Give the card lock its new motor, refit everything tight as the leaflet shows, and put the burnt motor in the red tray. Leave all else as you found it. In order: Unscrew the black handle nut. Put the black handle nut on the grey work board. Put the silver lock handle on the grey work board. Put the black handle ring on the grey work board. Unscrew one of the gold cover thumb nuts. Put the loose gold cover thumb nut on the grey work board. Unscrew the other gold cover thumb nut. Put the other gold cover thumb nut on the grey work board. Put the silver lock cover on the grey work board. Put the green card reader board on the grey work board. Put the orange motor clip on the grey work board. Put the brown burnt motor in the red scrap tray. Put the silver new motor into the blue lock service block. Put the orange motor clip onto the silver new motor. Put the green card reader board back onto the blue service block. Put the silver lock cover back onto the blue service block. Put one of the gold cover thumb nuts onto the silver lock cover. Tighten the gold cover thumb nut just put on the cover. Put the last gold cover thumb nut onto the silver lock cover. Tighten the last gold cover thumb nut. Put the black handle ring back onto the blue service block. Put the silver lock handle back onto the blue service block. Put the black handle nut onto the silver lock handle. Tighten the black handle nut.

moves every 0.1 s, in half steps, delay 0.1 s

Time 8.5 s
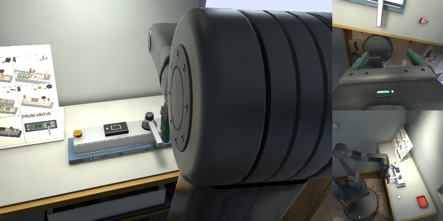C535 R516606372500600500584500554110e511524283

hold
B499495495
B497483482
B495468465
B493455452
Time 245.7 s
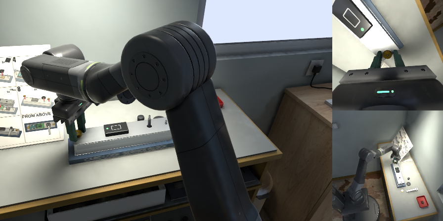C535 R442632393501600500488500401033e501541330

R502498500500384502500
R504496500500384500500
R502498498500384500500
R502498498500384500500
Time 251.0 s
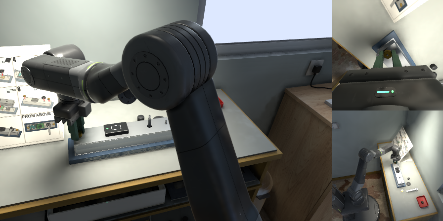C535 R442632393500600500528500596022e501541330

R502498498500522500500
R502498498500536500500
R502498498500550500500
R502498498500542500500
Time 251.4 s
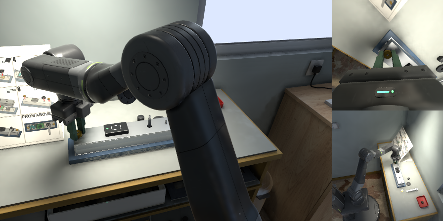C535 R442632393500600500548500588022e501541330

R502498498500530500500
R502498498500498500500
hold
hold
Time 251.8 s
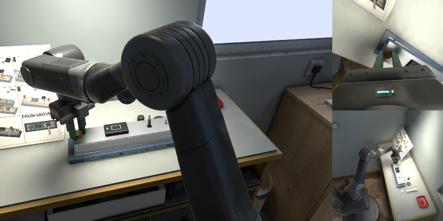C535 R442632393500600500557500582022e501541330

hold
hold
R502498498500498500514
hold
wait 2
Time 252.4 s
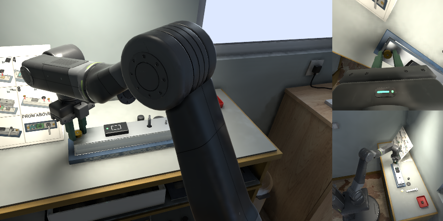C535 R442632393501600500557500582036e501541330

hold
R502484498
R504466498
R522460504500492502500
R545470513500480500500
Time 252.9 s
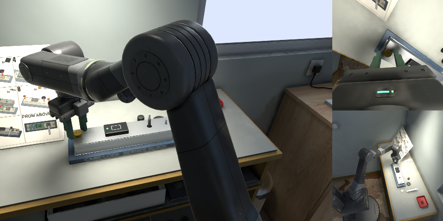C535 R442627393500600500556500583036e503539329

R572482521500468500500
R596490528500458500500
R609496531500452500500
R612500529500448500500
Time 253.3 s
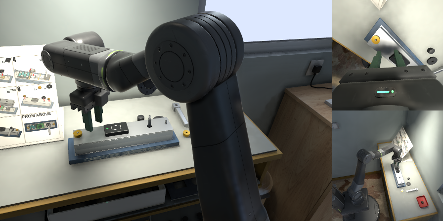C535 R456624398500600500536500593036e510536328

R612504529500448500500
R611506531502448500500
R611508531502450500500
R611510531500450498500
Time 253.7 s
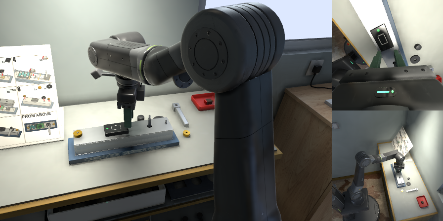C535 R481625405499600500497500600036e521532329

R609514531500448498500
R609516531500448500500
R608516529500450500500
R606522529502452498500
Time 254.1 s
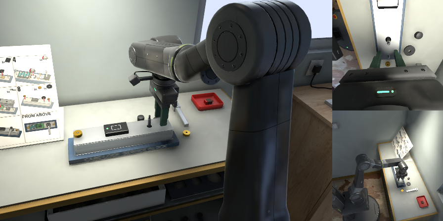C535 R508629413499600499455500589036e531532333

R586526525502460498500
R563530516500472498500
R535530510500484498500
R512526501
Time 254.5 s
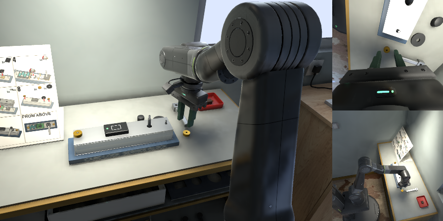C535 R525635418500600499433500574036e534533338

R500514498
R498504498
hold
hold
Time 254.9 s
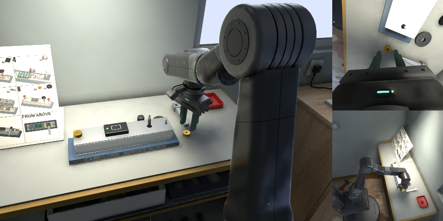C535 R525638418500600500432500574036e534534338

R500510498
R500524498
R500532498
R500530498
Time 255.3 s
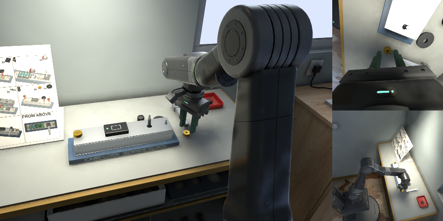C535 R525642418500600500432500574036e534534340

R500524498
R500518498
R500510498
hold
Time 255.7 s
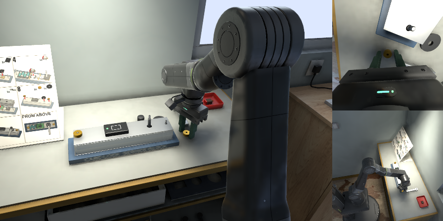C535 R525647418500600500432500574036e533536342

hold
hold
R500498498500500500464
hold
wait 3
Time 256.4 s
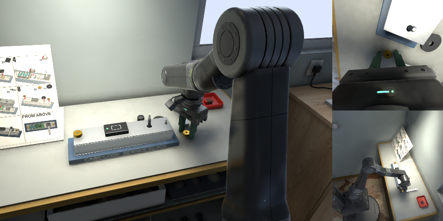C535 R525647418500600500432500574026e533536343

hold
hold
hold
R500480498
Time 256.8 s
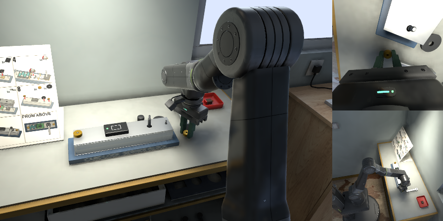C535 R525647418500600500432500574022e533536343

R500460498502496500500
R492438497502484500500
R481426494500468500500
R463426490500442500500
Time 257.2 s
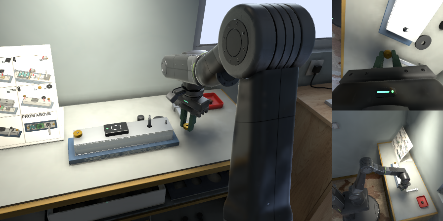C535 R524637418500600500426500567022e534534338

R449436487500420500500
R443454484498410500500
R445470484498412502500
R455488487500426502500
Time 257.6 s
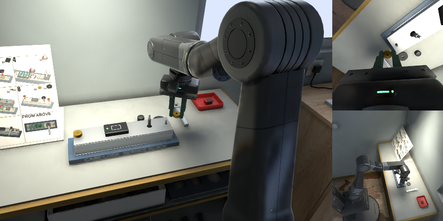C535 R513625415500600500401500513022e532531332

R467502489500444502500
R481510492500468500500
R492514497500488500500
R500510498
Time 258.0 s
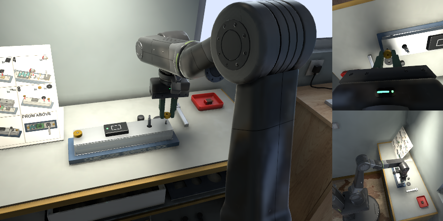C535 R506626414500600499403500477022e530532332

R502502498
hold
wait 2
R500502498
R500506498
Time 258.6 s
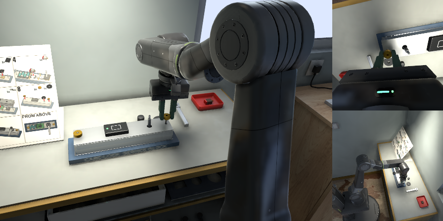C535 R507627414500600499403500478022e530532332

R502508498
R502508498
R500508498
R500508498
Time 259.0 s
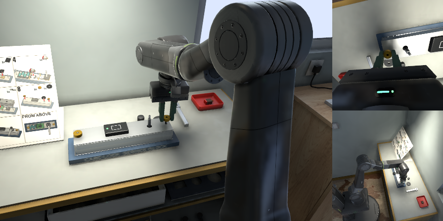C535 R507629414500600499403500478022e529532332

R502508498
R502506498
hold
hold
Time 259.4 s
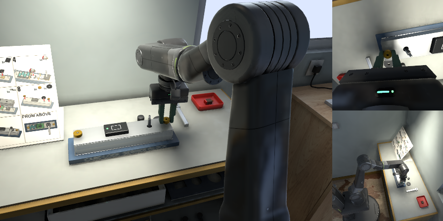C535 R507631414500600499403500478022e529532333

R502498498
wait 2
R502498498502548500500
R502498498502598500500
R502498498500616500500
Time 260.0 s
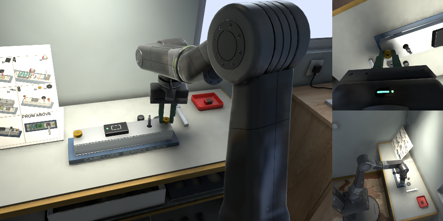C535 R506631414500600500400500503022e529532333

R502498498500618500500
R502498498500616500500
R502498498500616500500
R502498498500618500500
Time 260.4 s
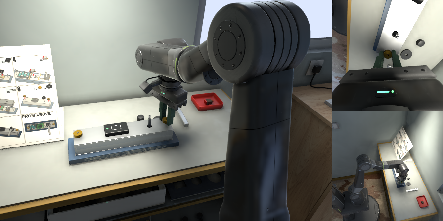C535 R506631414500600500439500579022e529532333

R502498498500616500500
R502498498500616500500
R502498498500616500500
R502498498500616500500
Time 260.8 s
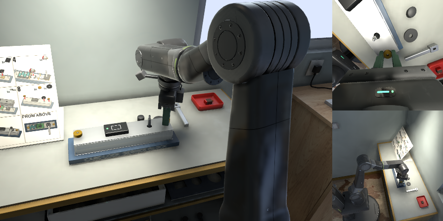C535 R506631414500600500524500597022e529532333

R502498498500618500500
R502498498500618500500
R502498498500616500500
R502498498500616500500
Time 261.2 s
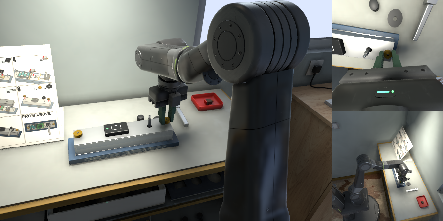C535 R506631414500600500591500542022e529532333

R502498498500616500500
R502498498500616500500
R502498498500616500500
R502498498500616500500
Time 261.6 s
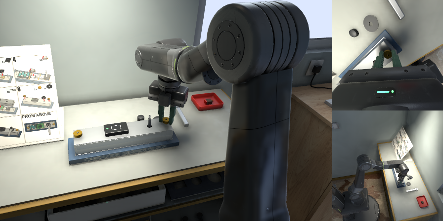C535 R507631414500600500590500456022e529532333

R502498498500618500500
R502498498500618500500
R502498498500616500500
R502498498500616500500
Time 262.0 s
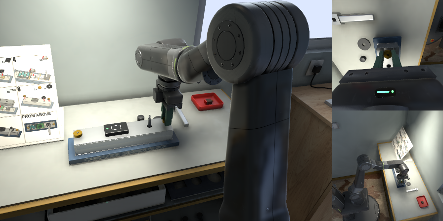C535 R507631414500600500522500402022e529532333

R502498498500616500500
R502498498500616500500
R502498498500608500500
R502498498500568500500
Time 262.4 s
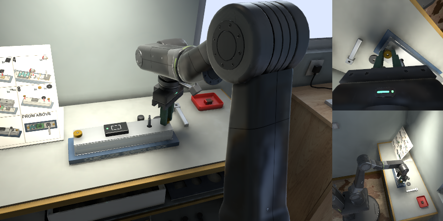C535 R507631414500600500439500421022e529532333

R502498498500524500500
hold
hold
R502498498500498500511
hold
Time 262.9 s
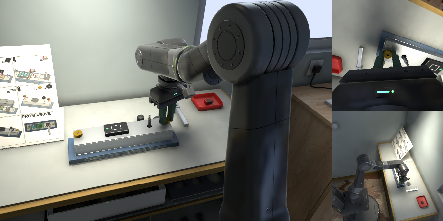C535 R507631414500600500424500435022e529532333

hold
hold
R500498498500492500500
R500500498500450500500
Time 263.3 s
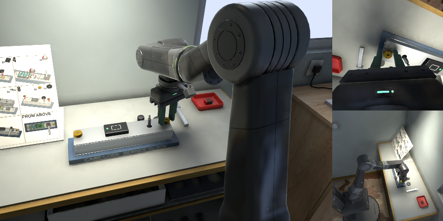C535 R507631414500600500424500434033e529532333

R500500498500406500500
R500498498500388500500
R500498498500384500500
R500498498500384500500
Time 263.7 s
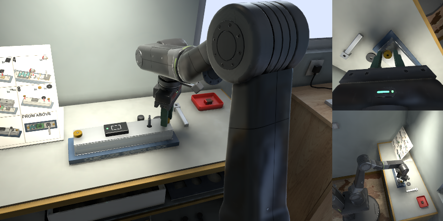C535 R507631414500600499474499404033e529532333

R500498498500384500500
R502498498500384500500
R502500498500384500500
R500500498500384500500
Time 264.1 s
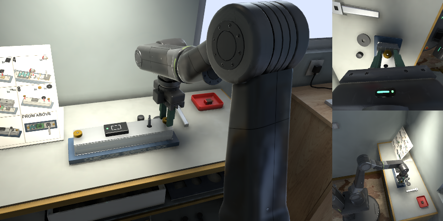C535 R507631414501600500558499419033e529532333

R500498498500382500500
R502498498500382500500
R502498498500384500500
R500498498500384500500
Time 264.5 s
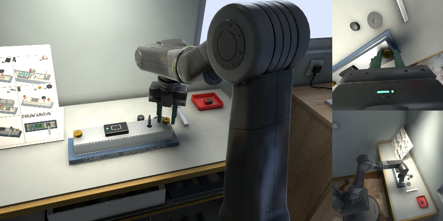C535 R507631414500600500600500506033e529532333

R500498498500384500500
R500498498500384500500
R500498498500384500500
R500500498500384500500
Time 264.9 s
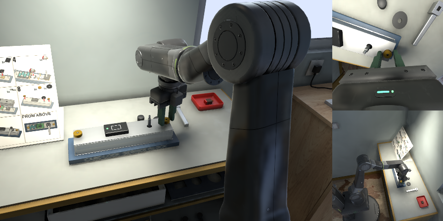C535 R507631414500600500567500574033e529532333

R502500498500384500500
R502498498500384500500
R500498498500384500500
R500498498502384500500
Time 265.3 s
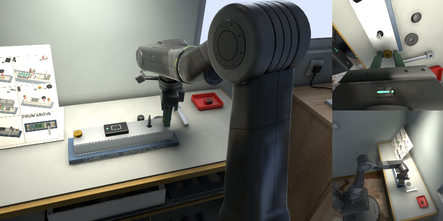C535 R507631414500600500484500599033e529532333

R500498498502384500500
R500498498500382500500
R500500500500382500500
R502500498500384500500
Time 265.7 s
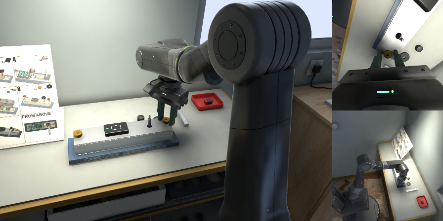C535 R507631414500600500413500549033e529532333

R502498498500392500500
R500498498500434500500
R500498498500478500500
hold
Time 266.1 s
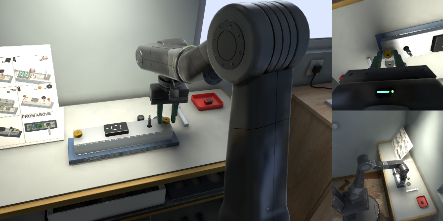C535 R507631414500600499402500479033e529532333

hold
R500500498502500500467
hold
R502498498
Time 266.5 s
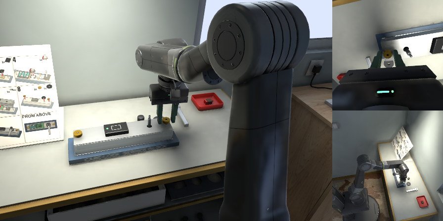C535 R507631414500600500403500477033e529532333

hold
hold
hold
R500498498500508500500
R500498498500550500500
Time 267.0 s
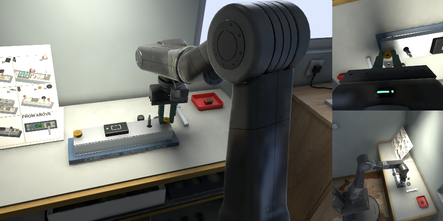C535 R507631414500600500403500477024e529532333

R502498498500594500500
R502498498500612502500
R502498498500616500500
R502498498500616500500
